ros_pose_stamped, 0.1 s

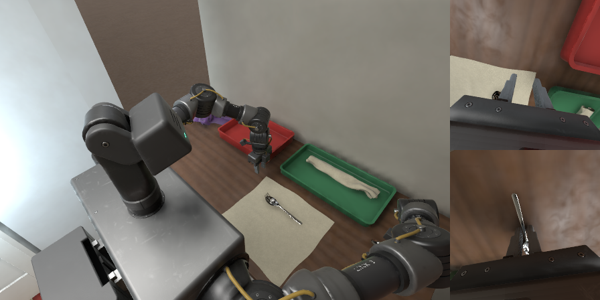R 649 -387 836, 8 0 -100, -100 2 -8, 12. L 587 186 909, 3 0 -100, 100 1 3, 34. Base. Camera 10 -310 1755, 44 58 -68, 73 -67 -9
right_pose: {position: {x: 0.6489, y: -0.3872, z: 0.8359}, orientation: {x: -0.699, y: 0.714, z: -0.028, w: 0.025}}
right_gripper: {position: 0.0118}
left_pose: {position: {x: 0.5872, y: 0.1865, z: 0.9093}, orientation: {x: 0.704, y: 0.710, z: 0.010, w: 0.011}}
left_gripper: {position: 0.0345}
base: {forward: 0.0000, left: 0.0000, turn_left: 0.000}

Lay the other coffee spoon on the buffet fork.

right_pose: {position: {x: 0.6490, y: -0.3873, z: 0.8356}, orientation: {x: -0.699, y: 0.714, z: -0.028, w: 0.026}}
right_gripper: {position: 0.0088}
left_pose: {position: {x: 0.5873, y: 0.1867, z: 0.9092}, orientation: {x: 0.704, y: 0.710, z: 0.010, w: 0.011}}
base: {forward: -0.0002, left: 0.0000, turn_left: 0.000}
